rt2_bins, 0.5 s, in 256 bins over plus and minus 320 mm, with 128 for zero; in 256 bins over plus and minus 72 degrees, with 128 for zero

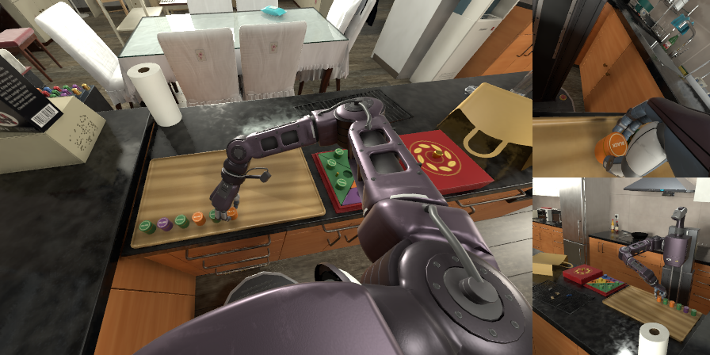R 363 5 38, 0 0 -100, -60 80 0, 26, tips 13 19 104, 20 57 105, 5 57 105, -8 34 53, -18 33 48. Base. Head -19 56. Camera 119 -25 544, 53 -18 -83, -32 -95 0

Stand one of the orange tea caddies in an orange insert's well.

0 128 125 145 127 128 124 220 128 128 128 128 127 128 128 127 128 128 128 127 128 128 127 128 128 128 128 128
